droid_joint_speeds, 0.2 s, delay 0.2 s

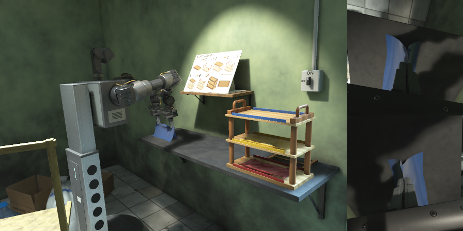R joints 102 4 -121 80 -62 13 86, 585 -79 911, 6 -1 -100, -99 16 -6, 2. L joints 101 6 -120 74 -63 14 60, 615 106 912, 7 -1 -100, 98 -16 7, 2. Torso joints 740. Base. Camera -743 -1444 1368, 69 70 -19, 70 -71 -6

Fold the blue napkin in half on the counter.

[0.12, 0.02, 0.05, 0.12, -0.08, -0.03, 0.08, 0.98, 0.12, 0.02, 0.00, 0.10, 0.00, 0.04, 0.06, 0.99, -0.002, 0.000, 0.000, 0.00]
